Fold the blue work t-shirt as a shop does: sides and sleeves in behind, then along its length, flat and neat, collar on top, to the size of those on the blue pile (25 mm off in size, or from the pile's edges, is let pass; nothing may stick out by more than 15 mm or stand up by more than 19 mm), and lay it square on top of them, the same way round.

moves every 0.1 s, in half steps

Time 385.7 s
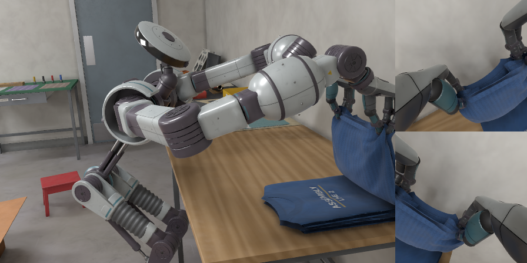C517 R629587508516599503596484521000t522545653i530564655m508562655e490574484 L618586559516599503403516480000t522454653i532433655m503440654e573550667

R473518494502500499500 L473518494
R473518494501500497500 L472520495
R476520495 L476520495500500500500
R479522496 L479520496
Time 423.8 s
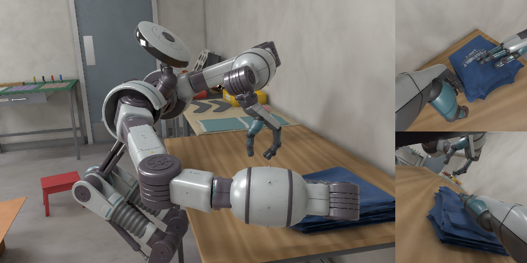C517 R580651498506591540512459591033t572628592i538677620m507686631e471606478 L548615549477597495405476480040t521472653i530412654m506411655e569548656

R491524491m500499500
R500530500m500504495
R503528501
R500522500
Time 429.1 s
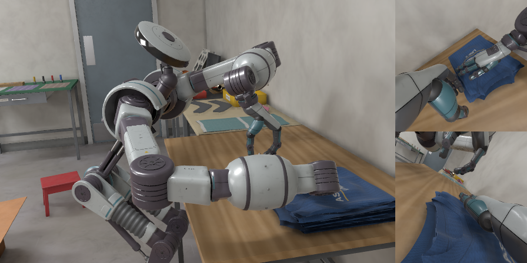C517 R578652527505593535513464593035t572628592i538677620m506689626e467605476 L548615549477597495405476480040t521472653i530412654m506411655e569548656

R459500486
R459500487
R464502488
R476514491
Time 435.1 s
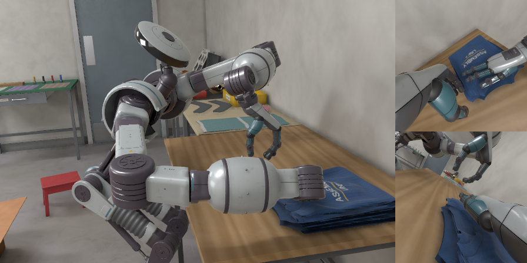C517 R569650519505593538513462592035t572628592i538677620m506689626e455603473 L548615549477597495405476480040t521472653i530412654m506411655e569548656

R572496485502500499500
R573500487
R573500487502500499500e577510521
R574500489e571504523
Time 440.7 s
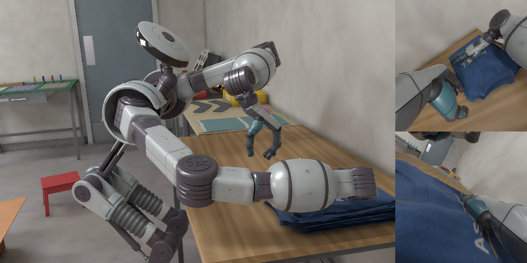C517 R607660535505593536513463592036t572628592i538677619m506690625e495611489 L548615549477597495405476480040t521472653i530412654m506411655e569548656

hold
R500500500
R500486500
R500470500
R500462500
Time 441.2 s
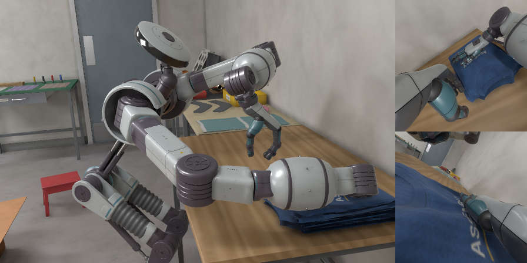C517 R607657535505593536513464592035t572628592i538677620m506690626e495610489 L548615549477597495405476480040t521472653i530412654m506411655e569548656

R498462496
R491476475e490484491
R483494451502500499500e484490489
R477504438504500498500e480498489
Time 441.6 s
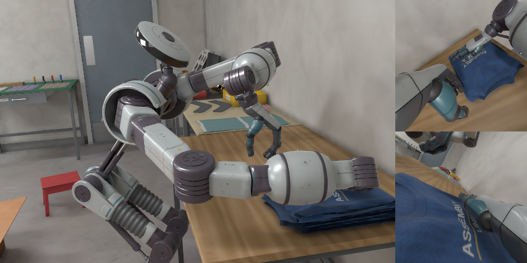C517 R605652530505593536513464592035t572628592i538677620m506689626e493608487 L548615550477597495405476480040t521472653i530412654m506411655e569548656

R477504438504500500500e483502492
R478504440503500501500e488500492
R480504441502500499500e488500492
R479504442502500499500e486500493
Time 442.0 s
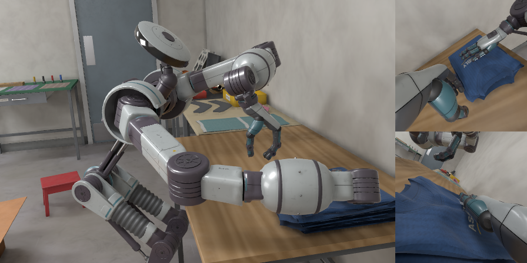C517 R601653517506592539513461591035t572628592i538677620m506689626e490608485 L548615549477597495405476480040t521472653i530412654m506411655e569548656

R478504440503500501500e491498495
R478502440503500501500e494498496
R478504440503500501500e495498498
R478504440502500499500
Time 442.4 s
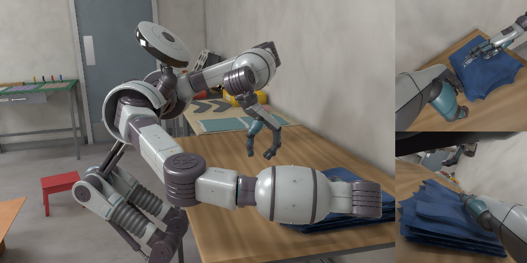C517 R596653504506591541513459590035t572628592i538677620m506689626e488608484 L548615549477597495405476480040t521472653i530412654m506411655e569548656

R479506444502500499500
R487516466
R497526488
R502524499
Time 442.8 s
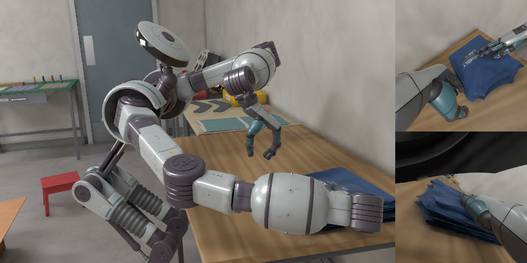C517 R593656496506590542513457590035t572628592i538677620m506689626e488609485 L548615549477597495405476480040t521472653i530412654m506411655e569548656

R503514497
R502506495
R500506496
R500508496
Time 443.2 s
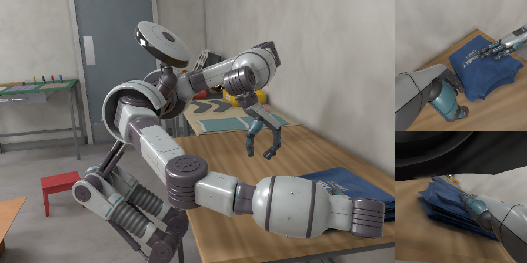C517 R593659495506591542513458590035t572628592i538677620m506689626e489610485 L548615549477597495405476480040t521472653i530412654m506411655e569548656

R502510495
R503514497
R502518499
R500514500
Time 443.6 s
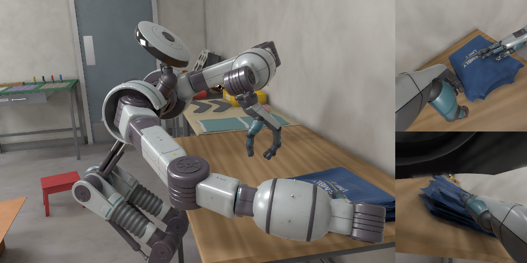C517 R593661494506590542513457590036t572628592i538677619m506690625e490611486 L548615549477597495405476480040t521472653i530412654m506411655e569548656

hold
hold
R500502500
R500488500
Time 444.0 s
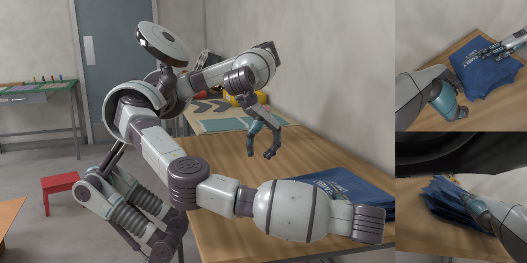C517 R593661494506590543513457589036t572628592i538678619m506690625e490612486 L548615549477597495405476480040t521472653i530412654m506411655e569548656

R500472500e495480493
R500462500
R500462500
R498478501
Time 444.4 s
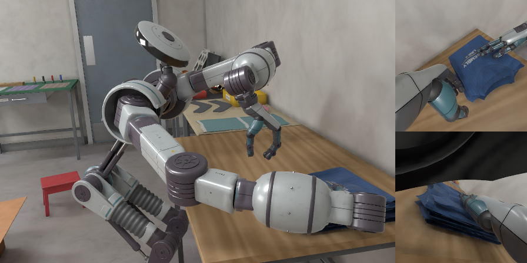C517 R593654494506591542513458590035t572628592i538677620m506689626e489608485 L548615549477597495405476480040t521472653i530412654m506411655e569548656

hold
hold
hold
R479498492
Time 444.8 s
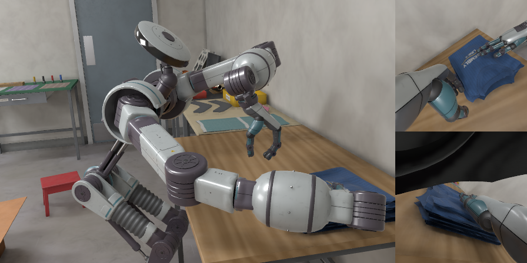C517 R593654494506591542513458590035t572628592i538677620m506689626e489608485 L548615549477597495405476480040t521472653i530412654m506411655e569548656

R456498485
R445500479
R445502480
R447500480e449490479
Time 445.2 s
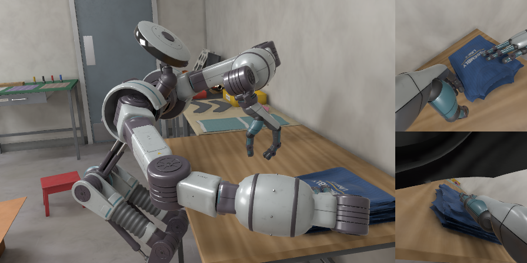C517 R582654490506591542513458590035t572628592i538677620m506689626e478608480 L548615549477597495405476480040t521472653i530412654m506411655e569548656

R451502482
R469514490
R489524496
R501524497
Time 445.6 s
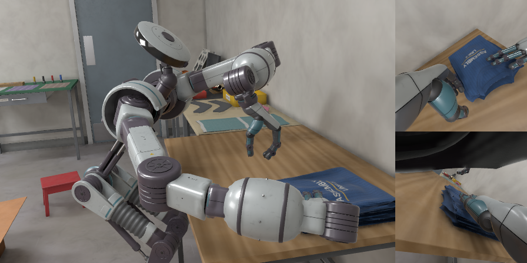C517 R576657488506591542513458590035t572628592i538677620m506689626e471607478 L548615549477597495405476480040t521472653i530412654m506411655e569548656

R503514497
R501508497
R500508496
R500510496
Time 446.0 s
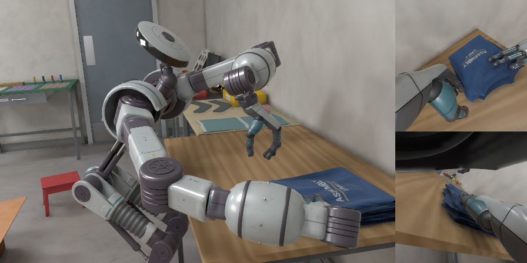C517 R576659487506591542513458590035t572628592i538677620m506689626e473608478 L548615549477597495405476480040t521472653i530412654m506411655e569548656

R502510495
R501512497
R500514500
R500510500
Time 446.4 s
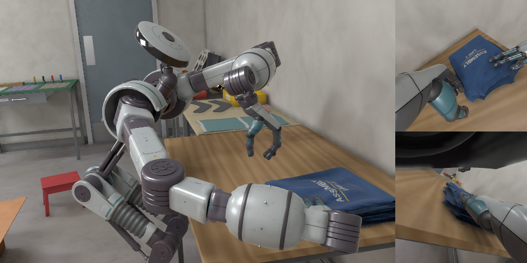C517 R576661487506590542513457590036t572628592i538677620m506690625e473609479 L548615549477597495405476480040t521472653i530412654m506411655e569548656

hold
hold
R500500500
R500490500
R500478500
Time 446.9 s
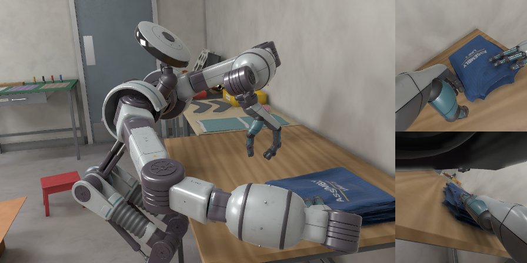C517 R577660486506590542513457590035t572628592i538677620m506690625e473609479 L548615549477597495405476480040t521472653i530412654m506411655e569548656

R500470500
R500470500e498482496
R500470500
R500470500
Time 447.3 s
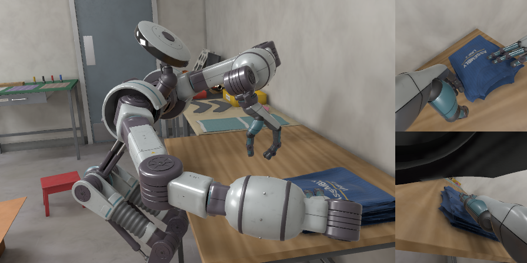C517 R577653486506591542513458590035t572628592i538677620m506689626e472606478 L548615549477597495405476480040t521472653i530412654m506411655e569548656

R500472500
R500472500
R500482500
hold
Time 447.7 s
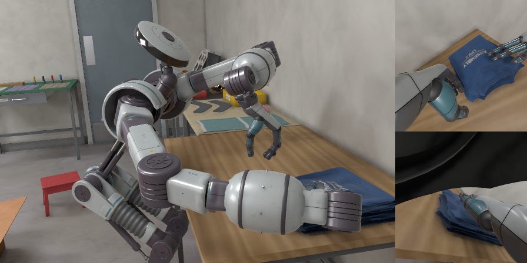C517 R577649486506591542513458590035t572628592i538677620m506689626e472605478 L548615549477597495405476480040t521472653i530412654m506411655e569548656

R500500500
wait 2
R497496497500502500500
R492494497500506500500
R487490495500512500500
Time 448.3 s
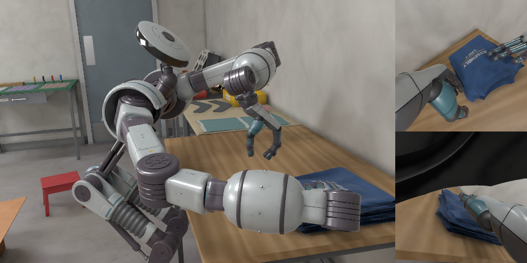C517 R576648486507591542514458590035t572628592i538677620m506689626e470604477 L548615549477597495405476480040t521472653i530412654m506411655e569548656

R485488491502516499500
R480486489502518499500
R478486490502518499500
R478484490502520499500
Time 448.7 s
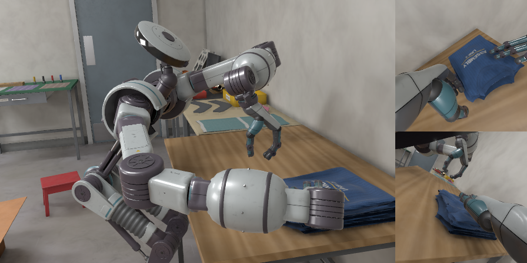C517 R572646484512591541526458587035t572628592i538677620m506689626e460603474 L548615549477597495405476480040t521472653i530412654m506411655e569548656

R478484490502520499500
R477488488502520499500
R478490490502520499500
R476490491502520499500
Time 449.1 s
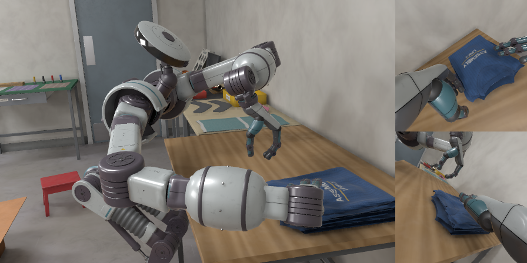C517 R568643482518590539539457582035t572628592i538677620m506689626e447600472 L548615549477597495405476480040t521472653i530412654m506411655e569548656

R476492491502520499500
R476494491501520497500
R476496491501520497500
R474498492502520499500
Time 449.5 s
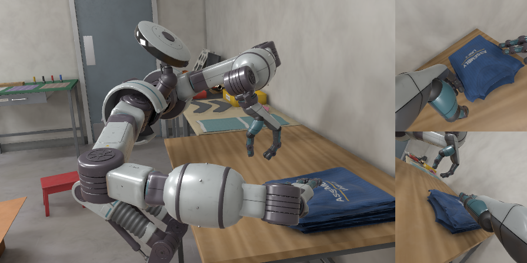C517 R563641480524590536550456575035t572628592i538677620m506689626e435596471 L548615549477597495405476480040t521472653i530412654m506411655e569548656

R474498492502520499500
R475498493501520497500
R475500493501518497500
R475498493502518499500
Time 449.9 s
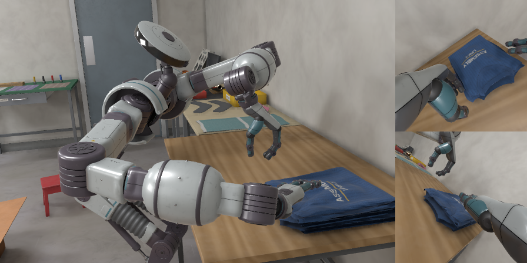C517 R558641478530589533560455566035t572628592i538677620m506689626e423591472 L548615549477597495405476480040t521472653i530412654m506411655e569548656

R474500492502520499500
R474498492501520497500
R473498492499520498500
R473500494500520500500
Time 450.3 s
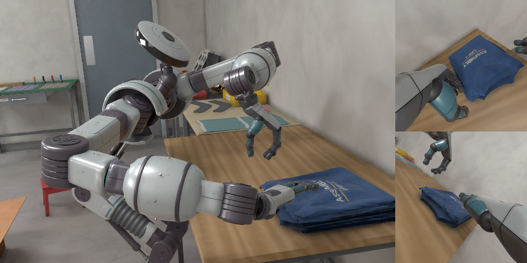C517 R553641476535589528569455556035t572628592i538677620m506689626e412586474 L548615549477597495405476480040t521472653i530412654m506411655e569548656

R473500494502520499500
R475500493501520497500e453482512
R473498492501520497500
R473498492501518497500
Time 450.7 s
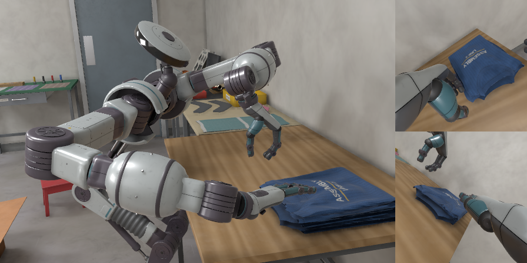C517 R548640475540589523577454544035t572628592i538677620m506689626e402581476 L548615549477597495405476480040t521472653i530412654m506411655e569548656

R472500495500518500500
R476500495500518500500
R479500496500516500500
R483500497502512499500e474494511
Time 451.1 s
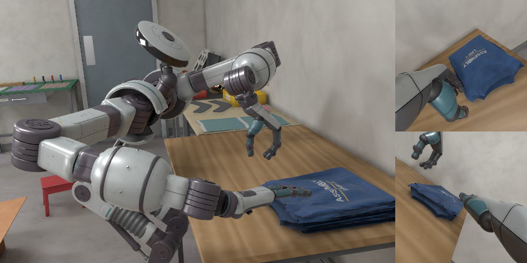C517 R542640473543589518582453534035t572628592i538677620m506689626e394576479 L548615549477597495405476480040t521472653i530412654m506411655e569548656

R488500497500510500500e480502509
R493500499
hold
hold
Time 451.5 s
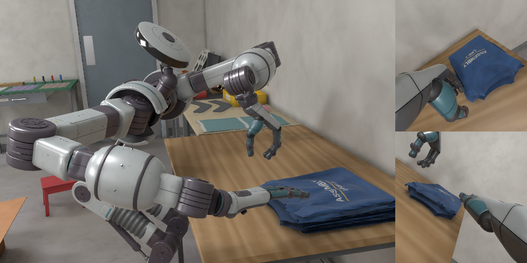C517 R540640473544589516583454530035t572628592i538677620m506689626e391576481 L548615549477597495405476480040t521472653i530412654m506411655e569548656

hold
hold
hold
L505516496
L510530489
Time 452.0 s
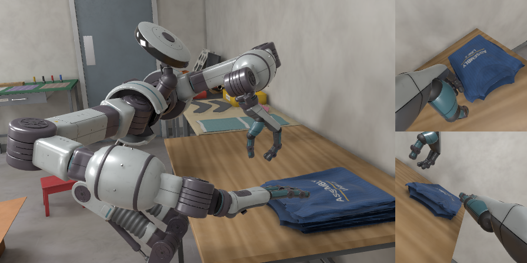C517 R540640473544589516583454530035t572628592i538677620m506689626e391576481 L549617549477597495405476480040t521472653i530412654m506411655e569549655

L513538485
L513538485
L511536486
L514534487
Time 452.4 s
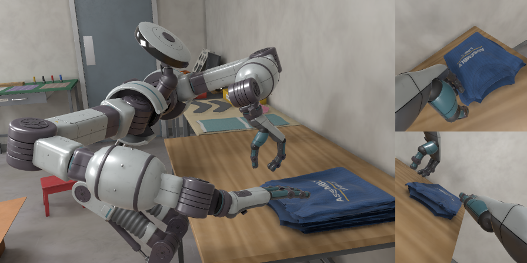C517 R541640473544589516583454530035t572628592i538677620m506689626e391576481 L552625546476597495405476480040t521472653i530412654m506411655e570554653

L514536487
L512536488
L508532492
L503526497e508532499
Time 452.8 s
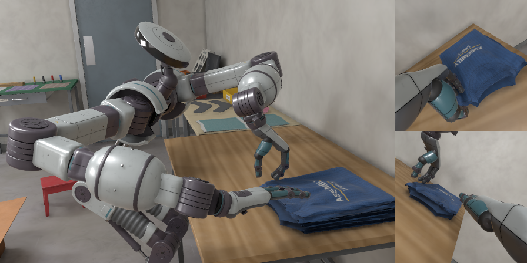C517 R541640473544589516583454530035t572628592i538677620m506689626e391576481 L554632544477597495405476480040t521472653i530412654m506411655e570558651

Re502498499 L498524501e511540500
L498524501e509538500
L499518498
L499510498
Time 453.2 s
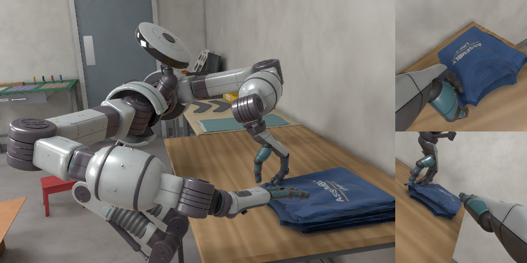C517 R541640473544589516583454530035t572628592i538677620m506689626e391577481 L554636543477597495405476480040t521472653i530413654m506411655e572565650

L497504499i500499501
L496506502
L498506501
L497504499
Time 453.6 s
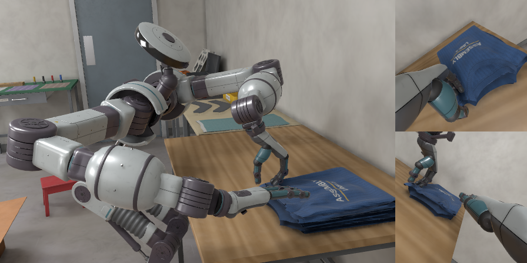C517 R540640473544589516583454530035t572628592i538677620m506689626e391577481 L553637544477597495405476480040t521472653i530412655m506411655e572566650

L496502500
L494502501
Li500500499
L496502500
